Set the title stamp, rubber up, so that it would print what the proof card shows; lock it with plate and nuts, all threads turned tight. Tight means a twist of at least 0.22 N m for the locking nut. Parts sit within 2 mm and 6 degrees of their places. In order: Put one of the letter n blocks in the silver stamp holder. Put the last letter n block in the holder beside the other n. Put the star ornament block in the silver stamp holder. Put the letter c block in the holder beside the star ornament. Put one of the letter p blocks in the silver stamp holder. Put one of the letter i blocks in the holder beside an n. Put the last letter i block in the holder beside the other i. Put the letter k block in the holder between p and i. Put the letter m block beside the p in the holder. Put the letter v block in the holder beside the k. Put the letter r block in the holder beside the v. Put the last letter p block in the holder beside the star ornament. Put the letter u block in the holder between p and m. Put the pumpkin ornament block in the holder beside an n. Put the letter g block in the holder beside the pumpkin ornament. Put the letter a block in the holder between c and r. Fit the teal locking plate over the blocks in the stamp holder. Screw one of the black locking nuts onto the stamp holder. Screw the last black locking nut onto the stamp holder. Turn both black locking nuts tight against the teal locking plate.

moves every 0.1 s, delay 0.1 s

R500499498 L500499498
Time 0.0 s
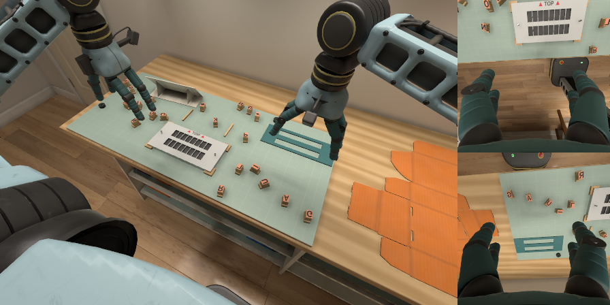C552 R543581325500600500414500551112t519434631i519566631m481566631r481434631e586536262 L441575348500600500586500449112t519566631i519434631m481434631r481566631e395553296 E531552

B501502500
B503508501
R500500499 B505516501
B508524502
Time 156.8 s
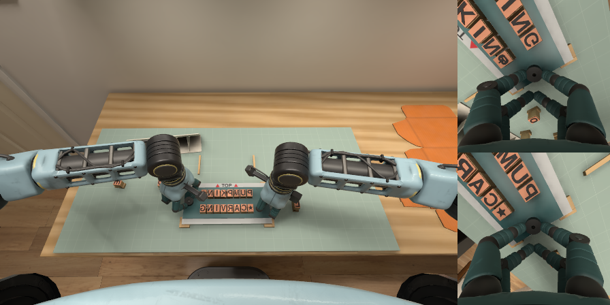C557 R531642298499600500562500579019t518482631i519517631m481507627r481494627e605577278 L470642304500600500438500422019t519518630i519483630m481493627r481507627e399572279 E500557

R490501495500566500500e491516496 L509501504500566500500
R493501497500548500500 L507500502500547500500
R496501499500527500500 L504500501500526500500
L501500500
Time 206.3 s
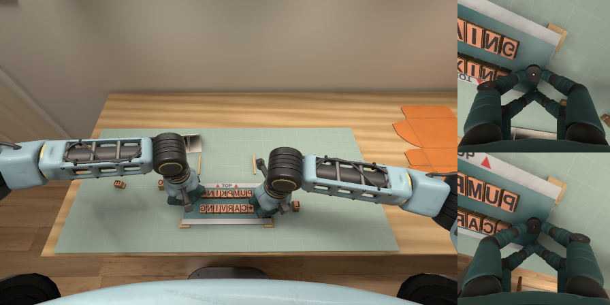C557 R529643297500600500593500537017t518484630i519517631m481506627r481496627e603581276 L472643305500600501407500464017t519516630i519483630m481496627r481506627e401569283 E500557

R499500499500506500500 L501500500500508500500
R499500499500512500500e499501501 L502500500500515500500
R498499499500516500500i499464478 L503500500500521500500
R498499499500517500500i499464478 L503500500500522500500
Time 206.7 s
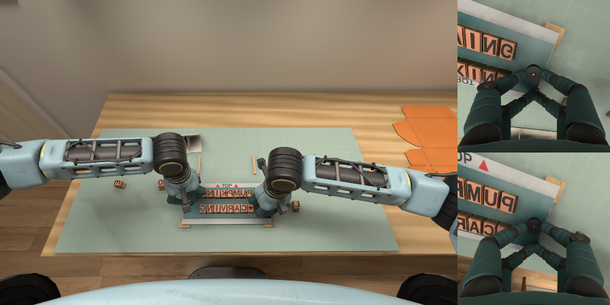C557 R529643296500600500595500530017t518484630i519517631m481506627r481496627e602581276 L472642305500600501404500473017t519516630i519483630m481496627r481506627e402569283 E500557

R498500499500517500500i499464478 L503500500500516500500
R498500499500516500500i499464478
R498500499500512500500i499464478 L501500499500504500500t499476489i501537478
Ri499464478 Li501537478
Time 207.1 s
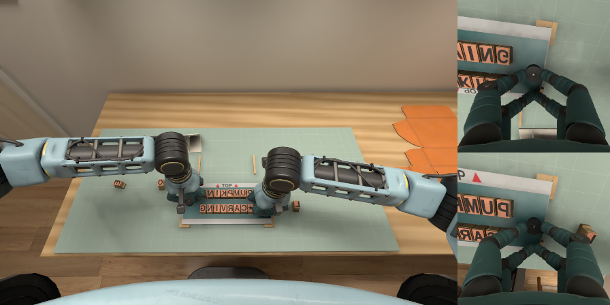C557 R528642296500600500599500515017t518484630i519517631m481506627r481496627e602582276 L473642305500600501401500489017t519516630i519483630m481496627r481506627e402568284 E500557

Ri499464478 Li501537478
Ri499464478 Li501537477
Ri498464478 Li502537477
Ri498463478 Li502537477
R500499499t501512495i499480491m500487493r500512493 L500499499t500487495i501520491m500512493r500487493
R501497499t500499500i500500499m500501500r500501500 L500498499500500500500t500499500i500499500m500501500r500501500
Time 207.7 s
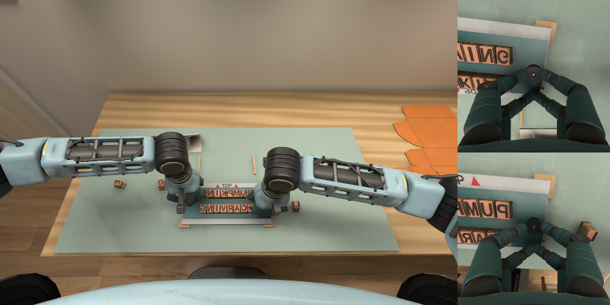C557 R528642296500600500600500509017t518484630i519517631m481506627r481496627e601583276 L473642305500600500401500490017t519517630i519483630m481496627r481506627e402568284 E500557

R501497499500496500500t500498500i500502500m500502500r500498500 L499497499500495500500t500502500i500498500m500498500r500502500
R502497499500487500500t500496500i500504500m500504500r500496500 L498497499500487500500t500504500i500496500m500496500r500504500
R505498500500473500500i500503500m500503500r500496500 L496498498500473500500t500504500i500497500m500496500r500503500e498500498
R507499501500456500500 L494499496500456500500
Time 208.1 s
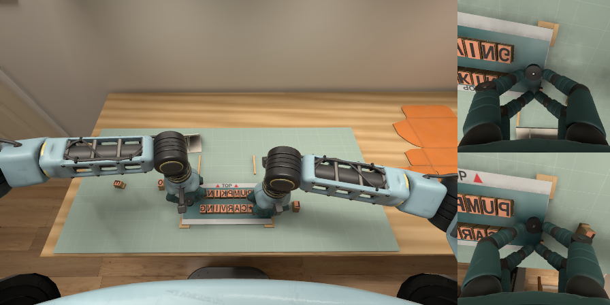C557 R528642296500600500598500517024t518480630i519521631m481509627r481493627e602582276 L473642305500600500402500481024t519520631i519479631m481493627r481509627e402568284 E500557

R509500503500443500500i500501500m500508502r500491502e508482507 L492500494500443500500t500501500i500499500m500491502r500507502
R508500506500435500500m500509503r500490503 L492500493500436500500t499500500m500489503r500509503
R507500507500433500500t500499501m500509503r500490503 L492500491500433500500t499500500m500489503r500509503
R506499509500432500500m500507502r500493502 L494499490501433500500r500507502
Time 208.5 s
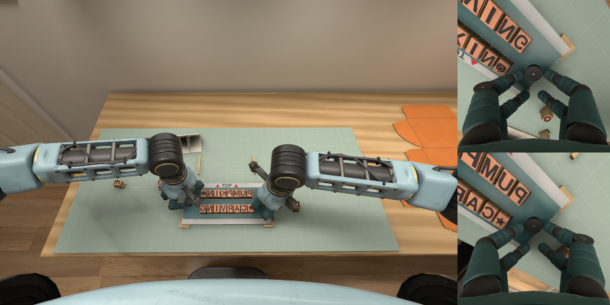C557 R531642297500600500575500566027t518479630i519522631m481515629r481486629e604578278 L471642304500600500425500433027t519522631i519478631m481486629r481515629e400570281 E500557

R504499509500432500500r500495501 L496500489501432500500t500501500m500496501
R502499510500432500500t501500500r500497501 L498500489501432500500e497509491
R500500510500431500500 L500500489500432500500m500498500r500502500
R498500510500431500500e495486512 L503499489500432500500
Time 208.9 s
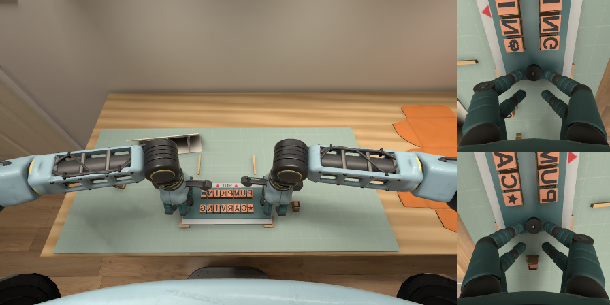C557 R532642301500600500507500600028t518478631i519522631m481521631r481479631e604573280 L469642301500600501494501400028t519522631i519478631m481479631r481521631e398573277 E500557

R497500508500443500500r500499500 L503500490500444500500
R498501504500465500500 L502502494500465500500
R499502501500484500500 L501502496
hold
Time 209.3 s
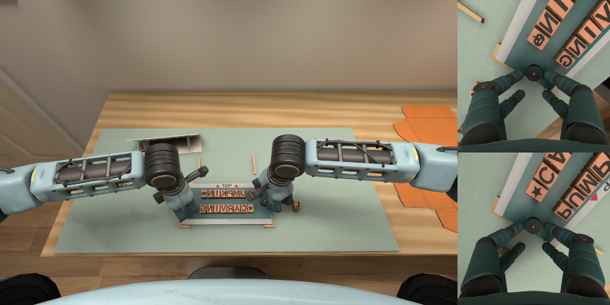C557 R532642304500600500442500582028t519478631i519522631m481521631r481478631e603570283 L470642298500600500558500418028t519523631i519478631m481478630r481522631e398577275 E500557

hold
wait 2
Rt500505500i500496500m500496500r500505500 L500501499t500490500i500504500m500509500r500496500
R500500499500500500500
Ri500496500 Lt500495500m500504500r500496500
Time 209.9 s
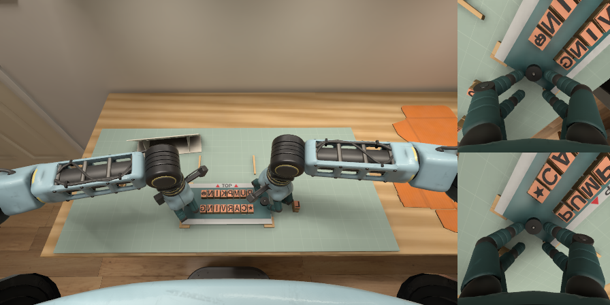C557 R531642304500600500440500580027t519479631i519521631m481521631r481478631e603570283 L470642298500600500559500420026t519521631i519478631m481479631r481522631e398577274 E500557

Rt499500500i500499500m500496500r500505500 L499501500500499500500t500501499i500499500m500504500r500496500
Rt500499500i500501500m500496500r500505500 Lt500502499r500496500
Lr500496500
Rt500505498i500493498m500495498r500505498 Lt500496499i500505499m500504499r500495499
